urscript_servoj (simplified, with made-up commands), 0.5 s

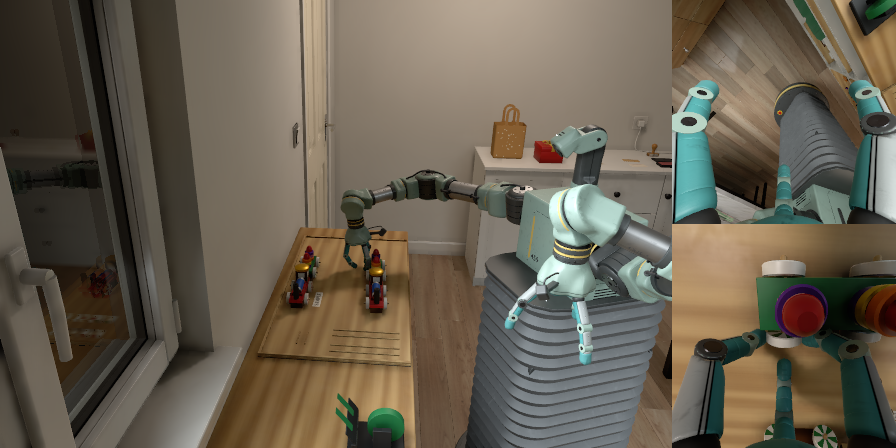R joints 80 68 -88 73 -122 108 108, 448 -543 813, -13 5 -99, 74 67 -7, 38, tips 0 -29 147, 24 16 147, -20 12 146. L joints 148 66 -117 105 -116 142 -48, 364 398 1131, 0 0 -100, 85 -52 0, 142, tips 0 82 147, 71 -41 147, -71 -41 147. Torso joints 295. Base. Camera 965 1107 1697, -23 -89 -39, -97 25 0
right: servoj([1.3907, 1.1950, -1.5413, 1.2735, -2.1376, 1.8769, 1.8797])
right: rq_move(186)
right: set_thumb([0.000, -0.029, 0.147])
right: set_index([0.024, 0.016, 0.147])
right: set_middle([-0.020, 0.012, 0.146])
left: servoj([2.5865, 1.1492, -2.0462, 1.8337, -2.0330, 2.4749, -0.8373])
left: rq_move(0)
left: set_thumb([0.000, 0.082, 0.147])
left: set_index([0.071, -0.041, 0.147])
left: set_middle([-0.071, -0.041, 0.147])
set_torso([0.295])
set_base([0.000, 0.000, 0.0000])

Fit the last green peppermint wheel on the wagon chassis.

right: servoj([1.3907, 1.1952, -1.5414, 1.2746, -2.1378, 1.8769, 1.8801])
right: rq_move(169)
right: set_thumb([0.000, -0.033, 0.147])
right: set_index([0.030, 0.018, 0.147])
right: set_middle([-0.024, 0.014, 0.146])
set_base([0.000, 0.000, -0.0001])
